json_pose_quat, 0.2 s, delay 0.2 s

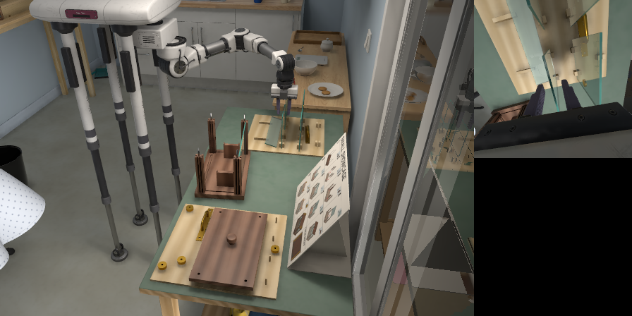R 739 -19 167, 1 0 -100, 100 2 1, 34. Base. Camera 873 -1618 965, -18 82 -55, 98 20 -1
{"arm": {"position": [0.739, -0.019, 0.167], "rotation": [0.005, 0.701, 0.713, 0.004], "gripper": 0.034}, "base": [0.000, 0.000, 0.000]}

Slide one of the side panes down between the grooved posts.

{"arm": {"position": [0.739, -0.019, 0.152], "rotation": [0.006, 0.701, 0.713, 0.005]}}
